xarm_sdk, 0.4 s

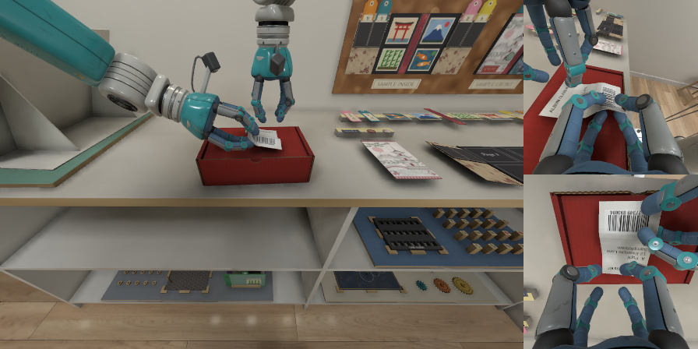R 567 -21 917, 0 0 -100, 68 73 -1, 37, tips 0 -25 123, 26 0 124, 0 25 124, -25 0 124. L 486 23 903, 1 -91 -42, -54 -36 76, 20, tips 0 17 123, 18 0 124, 0 -17 123, -15 0 124. Base. Head 0 38. Camera 163 1 1056, 79 0 -62, 0 -100 0
right.set_servo_cartesian([567.4, -21.1, 916.9, -179.7, 0.0, 137.3])
right.set_gripper_position(252)
right.move_thumb(0.0, -25.5, 123.2)
right.move_index(25.8, 0.0, 123.7)
right.move_middle(0.0, 25.3, 123.5)
right.move_ring(-25.2, 0.0, 123.6)
left.set_servo_cartesian([486.2, 23.2, 902.7, 119.1, -29.2, -14.6])
left.set_gripper_position(137)
left.move_thumb(0.0, 16.8, 123.5)
left.move_index(18.0, 0.0, 123.6)
left.move_middle(0.0, -16.9, 123.2)
left.move_ring(-15.4, 0.0, 123.8)
base.move(0.0, 0.0, 0.0)
head.move(-0.1, 38.0)

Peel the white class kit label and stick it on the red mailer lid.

right.set_servo_cartesian([544.1, -64.3, 906.6, -179.7, 0.0, 137.2])
right.set_gripper_position(255)
right.move_thumb(0.0, -25.9, 123.1)
right.move_index(25.5, 0.0, 123.8)
right.move_middle(0.0, 25.1, 123.6)
right.move_ring(-25.1, 0.0, 123.6)
left.set_servo_cartesian([485.2, 24.7, 898.4, 119.1, -29.2, -14.6])
left.set_gripper_position(35)
left.move_thumb(0.0, 9.3, 123.5)
left.move_index(19.0, 0.0, 123.6)
left.move_middle(0.0, -9.1, 123.3)
left.move_ring(-6.2, 0.0, 123.8)
